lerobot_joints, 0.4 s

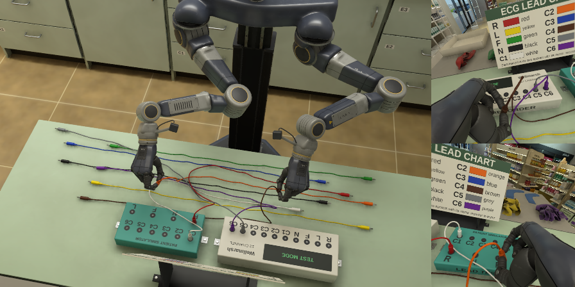R joints -38 72 82 97 -27 -78 -35, 603 -215 148, 24 35 -90, 95 -26 15, 1, tips 18 35 107, 19 57 108, 7 45 63, -10 43 56, -22 42 50. L joints 55 85 -90 103 55 -56 80, 563 169 150, 13 -38 -92, -97 -26 -3, 1, tips 17 -35 106, 20 -57 108, 7 -46 62, -10 -43 55, -22 -42 50. Torso joints 581. Base. Camera 1362 103 1427, -60 -10 -80, -18 98 1
{"right_j1.pos": -38.5, "right_j2.pos": 71.9, "right_j3.pos": 81.9, "right_j4.pos": 97.4, "right_j5.pos": -26.6, "right_j6.pos": -77.7, "right_j7.pos": -35.2, "right_grip.pos": 1, "right_thumb_x.pos": 17.6, "right_thumb_y.pos": 35.0, "right_thumb_z.pos": 106.6, "right_index_x.pos": 19.0, "right_index_y.pos": 57.2, "right_index_z.pos": 108.3, "right_middle_x.pos": 6.6, "right_middle_y.pos": 45.3, "right_middle_z.pos": 62.7, "right_ring_x.pos": -10.0, "right_ring_y.pos": 43.2, "right_ring_z.pos": 55.6, "right_little_x.pos": -22.1, "right_little_y.pos": 42.3, "right_little_z.pos": 50.4, "left_j1.pos": 55.1, "left_j2.pos": 84.8, "left_j3.pos": -90.3, "left_j4.pos": 103.4, "left_j5.pos": 54.7, "left_j6.pos": -56.3, "left_j7.pos": 80.0, "left_grip.pos": 2, "left_thumb_x.pos": 17.3, "left_thumb_y.pos": -34.9, "left_thumb_z.pos": 106.2, "left_index_x.pos": 19.5, "left_index_y.pos": -57.1, "left_index_z.pos": 108.0, "left_middle_x.pos": 6.5, "left_middle_y.pos": -45.5, "left_middle_z.pos": 61.9, "left_ring_x.pos": -9.8, "left_ring_y.pos": -42.9, "left_ring_z.pos": 55.2, "left_little_x.pos": -22.1, "left_little_y.pos": -41.8, "left_little_z.pos": 50.0, "t1.pos": 581.1, "forward.pos": 0.0, "left.pos": 0.0, "turn_left.pos": 0.0}

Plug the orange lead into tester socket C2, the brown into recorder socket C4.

{"right_j1.pos": -35.3, "right_j2.pos": 74.1, "right_j3.pos": 89.9, "right_j4.pos": 85.4, "right_j5.pos": -19.9, "right_j6.pos": -73.1, "right_j7.pos": -28.1, "right_grip.pos": 0, "right_thumb_x.pos": 19.1, "right_thumb_y.pos": 45.9, "right_thumb_z.pos": 100.2, "right_index_x.pos": 20.7, "right_index_y.pos": 46.2, "right_index_z.pos": 101.7, "right_middle_x.pos": 6.6, "right_middle_y.pos": 45.3, "right_middle_z.pos": 62.0, "right_ring_x.pos": -10.2, "right_ring_y.pos": 42.8, "right_ring_z.pos": 55.2, "right_little_x.pos": -21.6, "right_little_y.pos": 42.1, "right_little_z.pos": 50.6, "left_j1.pos": 55.2, "left_j2.pos": 75.1, "left_j3.pos": -90.2, "left_j4.pos": 94.5, "left_j5.pos": 56.8, "left_j6.pos": -39.5, "left_j7.pos": 76.1, "left_grip.pos": 1, "left_thumb_x.pos": 19.3, "left_thumb_y.pos": -47.9, "left_thumb_z.pos": 98.7, "left_index_x.pos": 21.4, "left_index_y.pos": -44.6, "left_index_z.pos": 99.5, "left_middle_x.pos": 6.6, "left_middle_y.pos": -45.1, "left_middle_z.pos": 62.3, "left_ring_x.pos": -10.2, "left_ring_y.pos": -42.6, "left_ring_z.pos": 55.7, "left_little_x.pos": -22.1, "left_little_y.pos": -41.8, "left_little_z.pos": 51.0, "t1.pos": 580.8, "forward.pos": -0.2, "left.pos": -0.1, "turn_left.pos": 0.0}
